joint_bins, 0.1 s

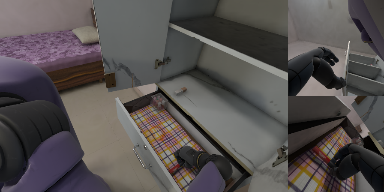R joints -29 45 43 84 89 -76 -87, 251 -601 37, 8 -8 -99, 70 71 0, 10, tips 16 25 106, 26 50 107, 7 50 107. L joints 11 6 -45 47 2 97 58, 309 32 68, 12 -91 40, -40 -41 -82, 50, tips 17 -7 106, 26 -73 107, 7 -73 107. Torso joints 395. Camera -24 -461 639, 72 13 -68, 23 -97 5

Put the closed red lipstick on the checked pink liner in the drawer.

129 128 127 126 128 129 126 0 128 128 128 128 128 128 128 128 128 128 128 128 128 128 128 128 154 128 128 128 128 128 128 128 128 128 128
